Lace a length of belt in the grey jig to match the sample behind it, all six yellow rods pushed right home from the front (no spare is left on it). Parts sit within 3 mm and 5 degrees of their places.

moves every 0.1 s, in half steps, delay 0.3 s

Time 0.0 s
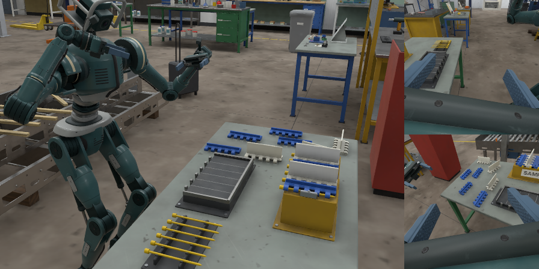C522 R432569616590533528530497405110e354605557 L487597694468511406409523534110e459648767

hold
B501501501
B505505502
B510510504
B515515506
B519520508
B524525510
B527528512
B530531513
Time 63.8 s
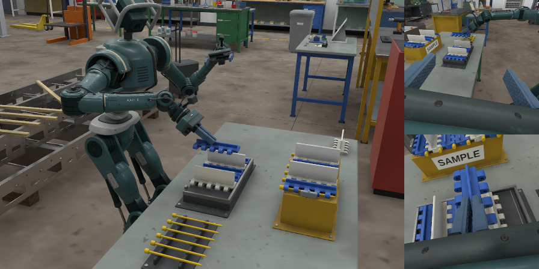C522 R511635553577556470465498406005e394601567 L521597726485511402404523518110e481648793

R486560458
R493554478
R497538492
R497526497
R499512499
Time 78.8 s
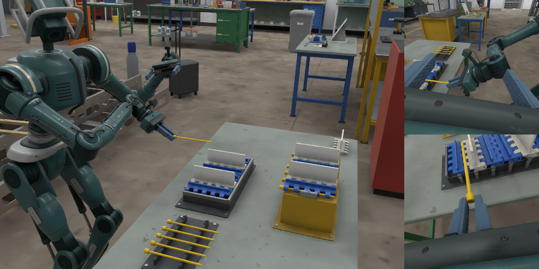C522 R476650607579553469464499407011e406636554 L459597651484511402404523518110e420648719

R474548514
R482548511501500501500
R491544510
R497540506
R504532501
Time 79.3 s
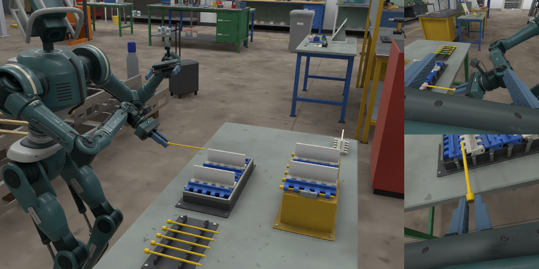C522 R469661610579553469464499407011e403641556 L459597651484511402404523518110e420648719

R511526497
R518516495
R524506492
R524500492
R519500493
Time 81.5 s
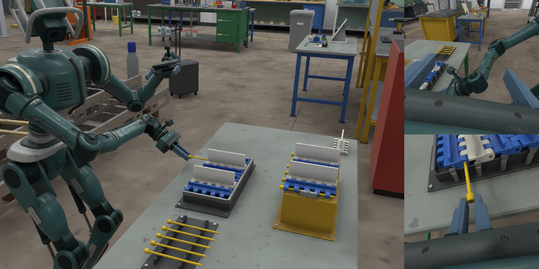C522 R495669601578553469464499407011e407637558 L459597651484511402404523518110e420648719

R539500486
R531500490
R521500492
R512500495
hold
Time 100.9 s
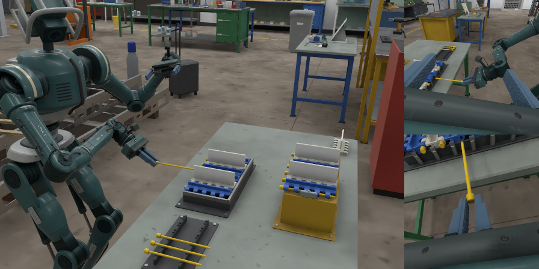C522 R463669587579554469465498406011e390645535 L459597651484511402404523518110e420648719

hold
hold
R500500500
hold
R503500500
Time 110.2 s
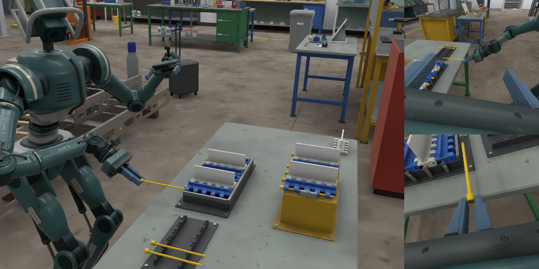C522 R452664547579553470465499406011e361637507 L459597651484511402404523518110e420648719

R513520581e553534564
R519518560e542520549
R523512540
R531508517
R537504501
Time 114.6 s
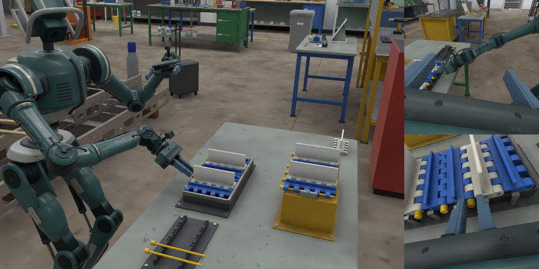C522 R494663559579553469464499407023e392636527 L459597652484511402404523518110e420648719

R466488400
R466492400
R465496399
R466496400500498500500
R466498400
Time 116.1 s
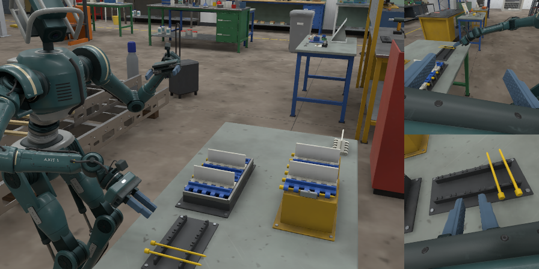C522 R467659483579553470465499406023e349616496 L459597651484511402404523518110e420648719

R502516486
hold
R501504499
hold
R500500500
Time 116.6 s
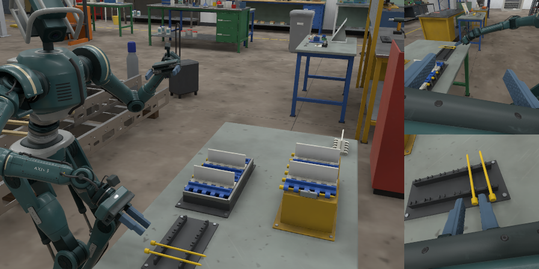C522 R465663473579553470465499406023e349616496 L459597651484511402404523518110e420648719

R500500500
R501508499
R505516497497500500500
R511528497
R515536495500498500500
R514536494
R512526495
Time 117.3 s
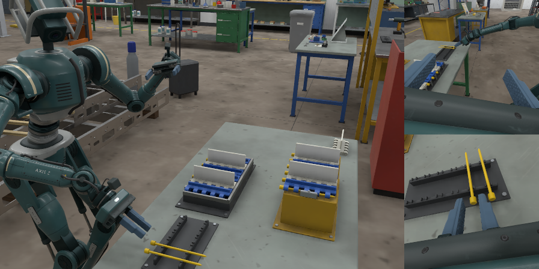C522 R466665472579553469465498406023e351618496 L459597651484511402404523518110e420648719

R508518497
R504510498
R501506499
hold
hold
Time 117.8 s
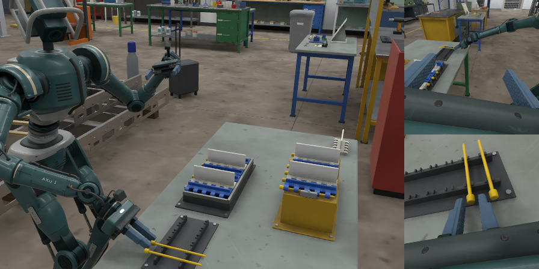C522 R469673471579553470466498406023e355621498 L459597651484511402404523518110e420648719

R500500500500500500477
hold
hold
hold
hold
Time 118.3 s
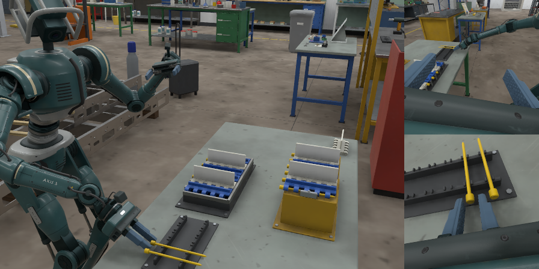C522 R469673471579553470466498406016e355621498 L459597651484511402404523518110e420648719

hold
R500488500
R499476504
R494468516
R488468532
R479474559
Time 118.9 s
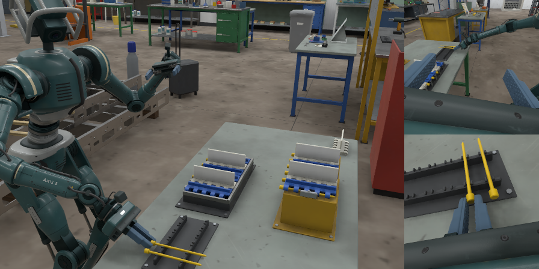C522 R469671471579553470466498406011e354620497 L459597651484511402404523518110e420648719

R471480581
R466486598
R463490604
R462496606
R462498606
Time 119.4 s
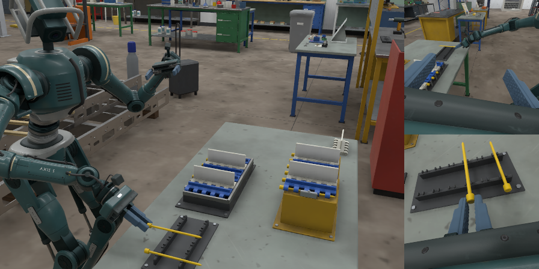C522 R464665485579553470466498406011e347619496 L459597651484511402404523518110e420648719

R464500607
R464500607
R465502605500502500500
R466502607
R469504607
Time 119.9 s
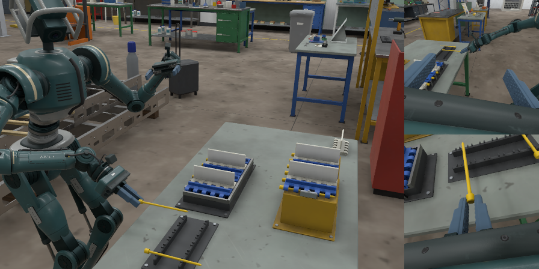C522 R454663514580553470466498406011e344624498 L459597651484511402404523518110e420648719

R472506606
R480510606
R489512603501500499500
R502516591
R514520577
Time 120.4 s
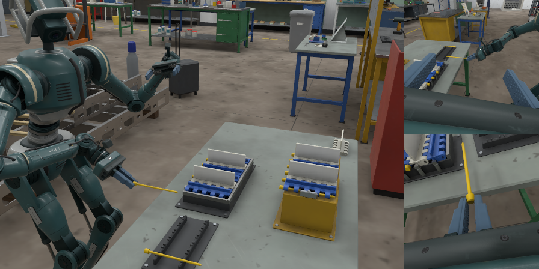C522 R446664543579552469465498406011e353637506 L459597651484511402404523518110e420648719

R520518556
R522512538
R531508517
R537504501
R536502492
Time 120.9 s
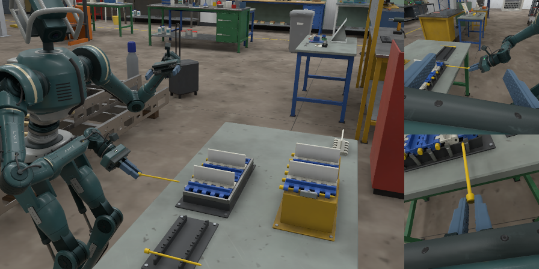C522 R449668563580552469465499406011e364648518 L459597651484511402404523518110e420648719

R529500491
R522500490
R517498493
hold
R503500500
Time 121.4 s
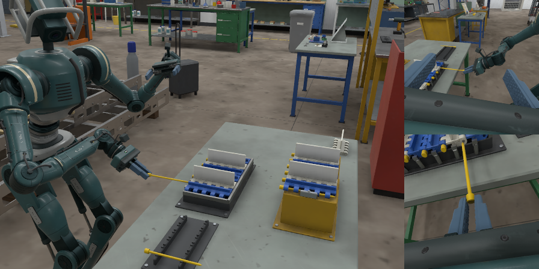C522 R457669563580552469465499406011e368648520 L459597651484511402404523518110e420648719

hold
hold
R510500498
R522500493
R540500485
R556500480
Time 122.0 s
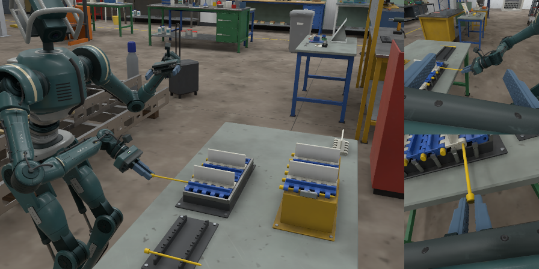C522 R459669562580552469465499406011e369647520 L459597651484511402404523518110e420648719

R567498476
R571500475
R571500475
R568498475
R560498478
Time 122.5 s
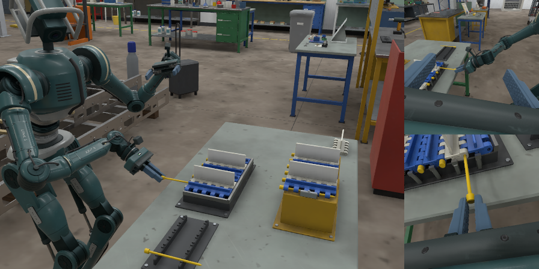C522 R473669557580552469465499406011e376645521 L459597651484511402404523518110e420648719

R549500482
R539500486
R531500490
R521498492
R512500495
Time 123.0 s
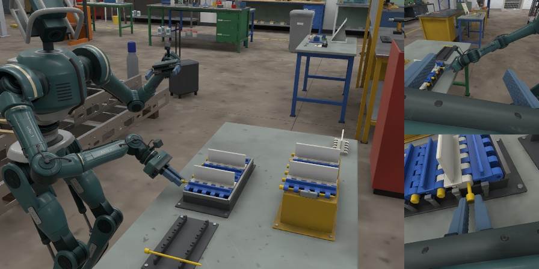C522 R488669551580552470465499406011e384642524 L459597651484511402404523518110e420648719

hold
hold
hold
R504498498500500500510
R504498498500500500506
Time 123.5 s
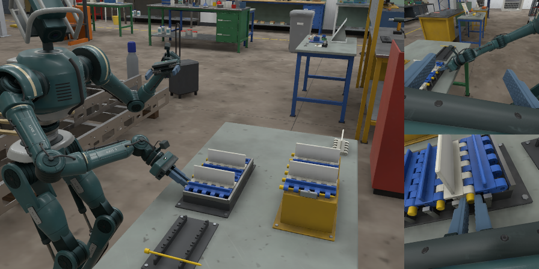C522 R492669550579553470465499406011e385641525 L459597651484511402404523518110e420648719

R503498500
R501496501
R497488503
R493480502
R488470495
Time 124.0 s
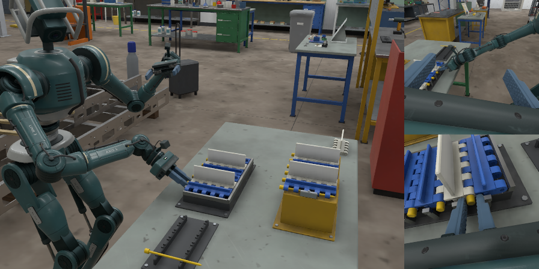C522 R492669549579553470465499406017e386640525 L459597651484511402404523518110e420648719

R483462480500500500506
R477468450500500500500
R472474424
R465482404
R463486397
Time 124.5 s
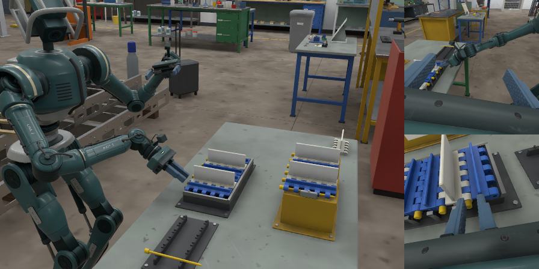C522 R489661545579553470465499406023e383637519 L459597652484511402404523518110e420648719

R463492394
R464494393
R464494393
R463496394
R463498394
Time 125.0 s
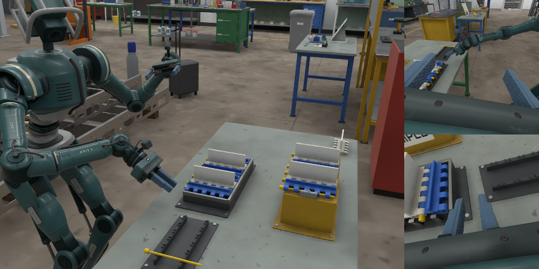C522 R479658518579553470465499406023e366630505 L459597651484511402404523518110e420648719

R464498393
R464500393
R464504393
R467508398
R472510405
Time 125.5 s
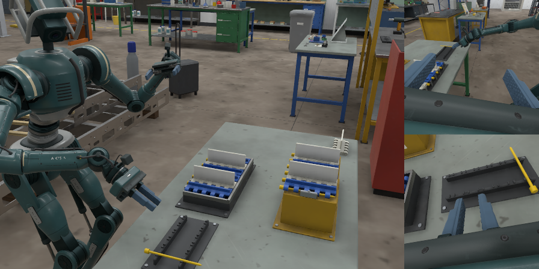C522 R469657489579553470465499406023e351620497 L459597651484511402404523518110e420648719

R481516422
R490520440
R497520465
R501516484
R503508494
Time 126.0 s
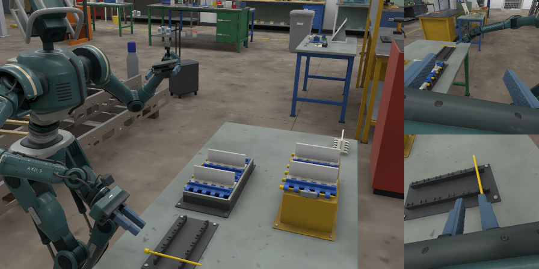C522 R462661466580553470465499406023e346615495 L459597651484511402404523518110e420648719

hold
hold
hold
R503508500
R507518498
R511530497499498501500
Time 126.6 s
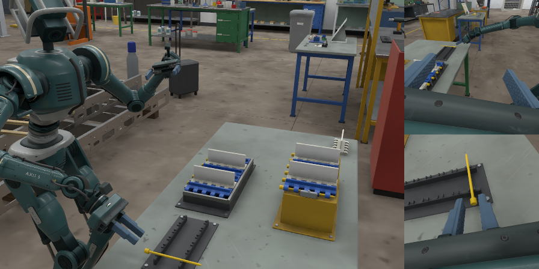C522 R462663464579553470465499406023e347615495 L459597651484511402404523518110e420648719

R514538496
R515534495
R511530497
R507518495
R503512497
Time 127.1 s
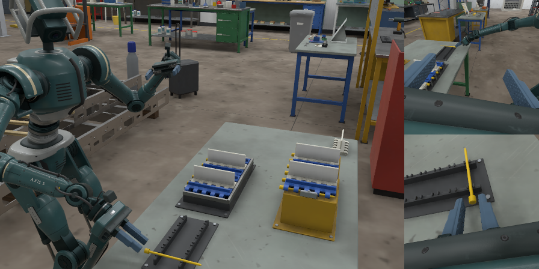C522 R465670463579553470466498406023e352619497 L459597651484511402404523518110e420648719

hold
R501502501
hold
R500500500500500500477
hold
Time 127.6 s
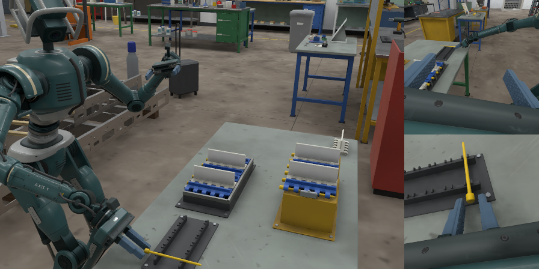C522 R466673463579553470466498406023e354620497 L459597651484511402404523518110e420648719

hold
hold
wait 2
R500490500
R500478503
R495468514
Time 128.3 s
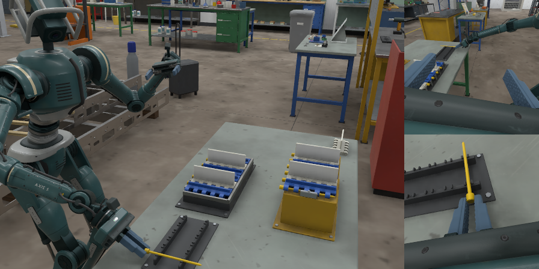C522 R466673463579553470466498406011e354620497 L459597651484511402404523518110e420648719

R486468531
R476474557
R469480580
R464486594
R462490600
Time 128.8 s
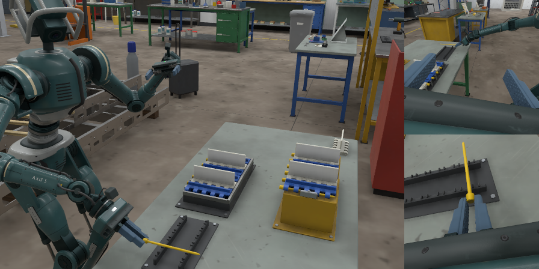C522 R464666470579553470466498406011e348618496 L459597651484511402404523518110e420648719

R462494603
R461498604
R461500604
R461502604e489522509
R463504604
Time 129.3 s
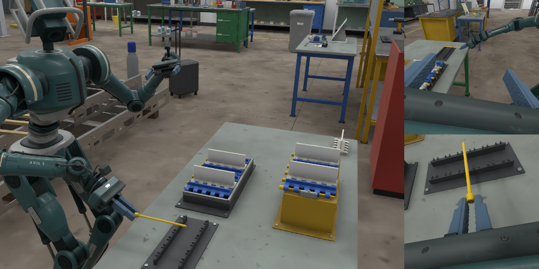C522 R454663496579553470466498406011e338619496 L459597651484511402404523518110e420648719

R465504605
R468504605
R472506604501500499500
R479510602
R487512598
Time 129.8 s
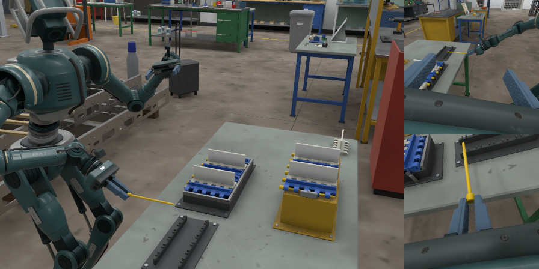C522 R444664524580553470466498406011e338627499 L459597651484511402404523518110e420648719

R502516588
R514520571
R521518551
R523512534
R531506514
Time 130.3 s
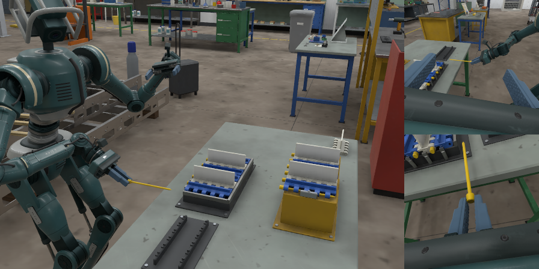C522 R443667548580552470465499406011e348643510 L459597651484511402404523518110e420648719

R535504499
R535502491
R529500491
R522500493
R517500493
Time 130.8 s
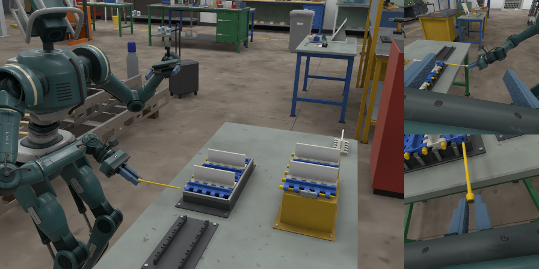C522 R452669551580552470466499406011e355647514 L459597651484511402404523518110e420648719

hold
hold
R500498500
hold
R503500500
